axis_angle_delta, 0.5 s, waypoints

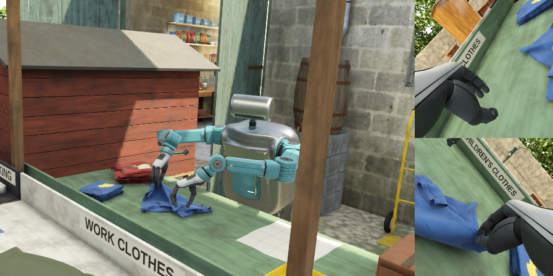R 589 -162 92, 5 1 -100, 96 26 5, 0, tips 15 43 122, 19 57 125, 4 54 124. L 700 135 102, 12 -8 -99, -81 56 -14, 34, tips 15 -22 124, 21 -71 126, 4 -71 125. Base. Camera 1768 1348 718, -68 -70 -20, -72 69 6

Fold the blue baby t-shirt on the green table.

right position: -0.1 -0.1 0.0; rotation: -0.35 0.92 0.20 0.2; thumb: 0.3 2.1 -1.0; index: 0.0 -1.8 -0.8; middle: 0.0 -0.5 -0.2
left position: 0.0 0.0 0.0; gripper: 3.4; thumb: 0.0 0.0 0.0; index: 0.0 0.0 0.0; middle: 0.0 -0.1 0.0
base: 0.0 0.1 0.0
